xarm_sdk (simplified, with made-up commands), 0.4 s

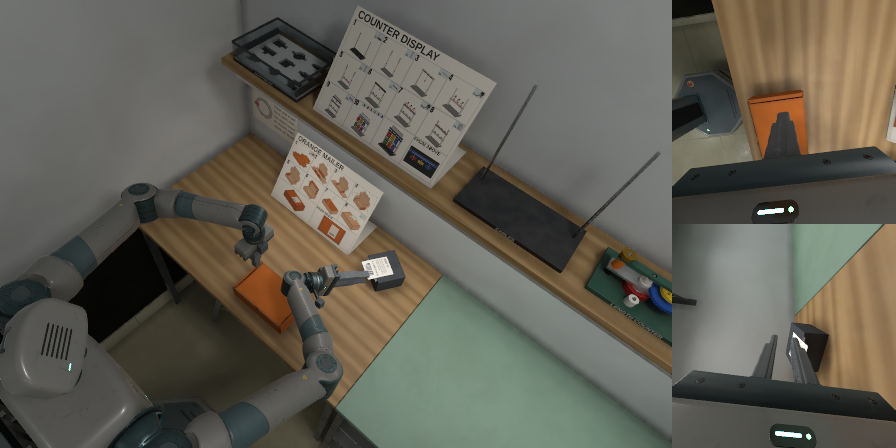R 850 -206 962, 81 -53 -24, -21 13 -97, 25. L 636 97 968, 0 0 -100, 100 2 0, 0. Base. Camera 144 -478 2308, 49 29 -82, 64 -76 11
right.set_servo_cartesian([849.8, -205.7, 962.4, -104.0, -0.5, -123.3])
right.set_gripper_position(165)
left.set_servo_cartesian([636.4, 97.0, 968.2, -179.8, -0.2, 91.0])
left.set_gripper_position(0)
base.move(0.0, 0.0, 0.0)

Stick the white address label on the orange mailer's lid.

right.set_servo_cartesian([849.7, -205.3, 962.7, -104.0, -0.5, -123.4])
left.set_servo_cartesian([636.1, 97.4, 968.2, -179.8, 0.0, 90.9])
base.move(-0.6, 69.7, 0.0)
